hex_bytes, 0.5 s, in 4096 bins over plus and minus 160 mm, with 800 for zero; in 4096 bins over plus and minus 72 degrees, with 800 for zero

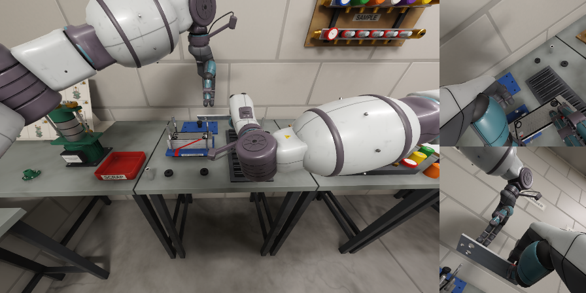R 54 229 483, -2 54 84, -1 -84 54, 0, tips 21 47 153, 29 66 155, 6 67 155. L -41 190 533, 1 88 -48, 1 -48 -88, 84, tips 21 -6 153, 30 -110 155, 6 -110 155. Base. Head -1 37. Camera 1229, 0 61 79, 100 0 0

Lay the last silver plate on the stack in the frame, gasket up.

8F08167C97088017FDFFF8008008008008008008008008008F48239897B08008024BB800800800800800800800800800800800800800800
